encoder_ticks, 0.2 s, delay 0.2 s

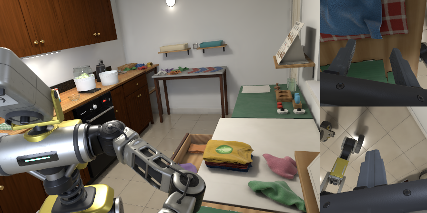R joints 86 54 -85 119 90 -93 29, 376 -200 977, -3 0 -100, 58 -82 -2, 0. L joints 67 43 -71 87 73 -92 -6, 497 238 896, 1 0 -100, -73 -68 -1, 55. Torso joints 431. Base. Camera 773 360 1501, -95 3 -31, 8 99 -14
3028,2664,1079,3398,3078,988,2381,0,2811,2537,1242,3036,2878,1003,1975,55,431,0,0,2048

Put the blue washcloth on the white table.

3028,2664,1079,3397,3077,988,2381,0,2811,2528,1238,3025,2875,1008,1940,55,431,0,0,2048
